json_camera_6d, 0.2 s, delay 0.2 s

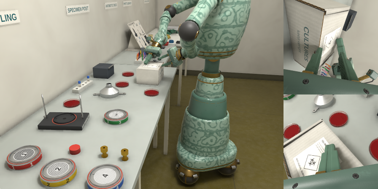R 28 -210 1546, -50 82 -30, -76 -24 60, 0. L 128 -208 1487, -77 22 60, -44 -86 -24, 37. Base. Camera 523, -1 -92 -39
{"right": {"position": [0.028, -0.210, 1.546], "rotation": [-0.415, -0.523, -0.744, -0.763, -0.245, 0.598], "gripper": 0.000}, "left": {"position": [0.128, -0.208, 1.487], "rotation": [-0.464, 0.454, -0.761, -0.443, -0.863, -0.244], "gripper": 0.037}, "base": [0.000, 0.000, 0.000]}

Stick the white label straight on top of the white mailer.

{"right": {"position": [0.057, -0.205, 1.540], "rotation": [-0.419, -0.520, -0.745, -0.762, -0.244, 0.599], "gripper": 0.000}, "left": {"position": [0.146, -0.204, 1.404], "rotation": [-0.465, 0.455, -0.760, -0.443, -0.863, -0.245], "gripper": 0.056}, "base": [0.000, 0.000, 0.000]}
